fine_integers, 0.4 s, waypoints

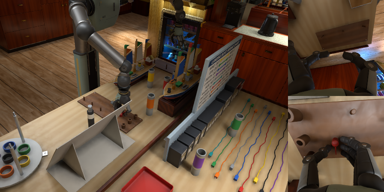R 586 -439 851, -1 -1 -100, -99 10 1, 23, tips 0 -21 145, 23 19 147, 0 19 147, -23 20 147. L 581 291 1069, 0 0 -100, -90 43 0, 32, tips 0 26 129, 23 -103 129, 0 -24 131, -23 -103 129. Base. Camera 1187 -1312 1726, -38 72 -57, 86 51 7
58613,-43878,85077,20956,-23223,2,2312,0,-2140,14466,2303,1943,14651,0,1942,14680,-2303,1991,14698,58142,29145,106943,16821,-26497,42,3178,0,2560,12918,2303,-10260,12890,0,-2389,13065,-2303,-10260,12922,0,0,0

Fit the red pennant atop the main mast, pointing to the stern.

58602,-43881,85153,20962,-23241,23,1656,0,-1790,14467,2303,1542,14651,0,1492,14680,-2303,1491,14698,58112,29145,106976,16828,-26503,53,3189,0,2590,12948,2303,-10264,12887,0,-2383,13055,-2303,-10269,12943,-15,-6,-1
